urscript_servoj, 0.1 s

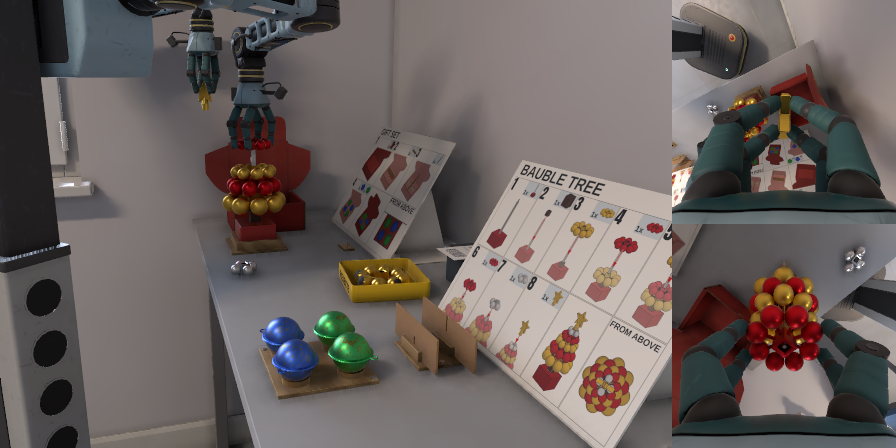R joints 86 20 -99 86 -93 80 62, 483 -41 1012, -1 0 -100, -100 -8 1, 74, tips 19 -45 131, 19 46 131, -19 46 131, -19 -45 131. L joints 83 31 -72 80 -99 103 70, 544 158 1130, -1 0 -100, 92 39 -1, 5, tips 19 12 130, 19 -9 130, -19 -11 130, -19 10 130. Torso joints 824. Base. Camera -596 -904 1168, 83 49 -25, 51 -86 0
servoj([1.5041, 0.3531, -1.7254, 1.5058, -1.6197, 1.3900, 1.0842]) # right
rq_move(86) # right
set_thumb([0.019, -0.045, 0.131]) # right
set_index([0.019, 0.046, 0.131]) # right
set_middle([-0.019, 0.046, 0.131]) # right
set_ring([-0.019, -0.045, 0.131]) # right
servoj([1.4443, 0.5455, -1.2587, 1.3963, -1.7212, 1.7941, 1.2205]) # left
rq_move(243) # left
set_thumb([0.019, 0.012, 0.130]) # left
set_index([0.019, -0.009, 0.130]) # left
set_middle([-0.019, -0.011, 0.130]) # left
set_ring([-0.019, 0.010, 0.130]) # left
set_torso([0.824])
set_base([0.000, 0.000, 0.0000])

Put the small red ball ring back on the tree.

servoj([1.4630, 0.3416, -1.7496, 1.4800, -1.6531, 1.3469, 1.0785]) # right
rq_move(119) # right
set_thumb([0.019, -0.032, 0.131]) # right
set_index([0.019, 0.025, 0.130]) # right
set_middle([-0.019, 0.026, 0.130]) # right
set_ring([-0.019, -0.025, 0.130]) # right
servoj([1.4444, 0.5449, -1.2587, 1.3952, -1.7211, 1.7942, 1.2200]) # left
rq_move(255) # left
set_thumb([0.019, -0.011, 0.118]) # left
set_index([0.019, 0.028, 0.101]) # left
set_middle([-0.019, 0.029, 0.098]) # left
set_ring([-0.019, -0.029, 0.099]) # left
set_base([0.000, 0.000, 0.0001])
